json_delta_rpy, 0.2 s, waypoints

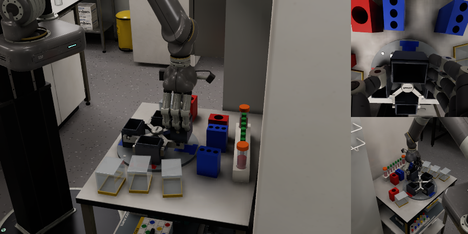R 586 161 967, 1 -2 -100, 43 -90 2, 70, tips 0 -47 176, 30 45 178, 0 46 178, -30 45 178. Base. Camera 1343 -735 1637, -57 65 -50, 76 65 -2

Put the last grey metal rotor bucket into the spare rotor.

{"arm": {"position": {"x": 0.1, "y": 0.1, "z": -24.1}, "rotation": {"roll": 0.1, "pitch": 0.4, "yaw": 0.0}, "grip": 0.37, "thumb": {"thumb_x": 0.0, "thumb_y": 30.8, "thumb_z": -6.9}, "index": {"index_x": 0.0, "index_y": -17.6, "index_z": -3.0}, "middle": {"middle_x": 0.0, "middle_y": -17.8, "middle_z": -2.9}, "ring": {"ring_x": 0.0, "ring_y": -16.7, "ring_z": -2.9}}, "base": {"forward": 0.7, "left": 0.0, "turn_left": 0.0}}
